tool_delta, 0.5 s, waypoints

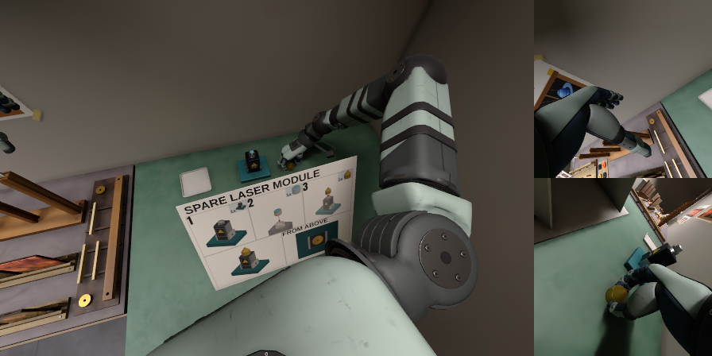R 85 672 434, 0 100 -1, -96 0 -29, 23, tips 13 21 104, 20 57 105, 5 56 105, -8 34 53. L -412 260 244, 0 100 0, 48 0 -88, 81, tips 13 10 103, 18 -89 104, 3 -89 105, -11 -90 102. Base. Head -29 60. Camera 685, 0 87 49, 100 0 0

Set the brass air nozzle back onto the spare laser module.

R500502450500500497485t502517495i499491498m500492497r500500496 L500500500 B500500500
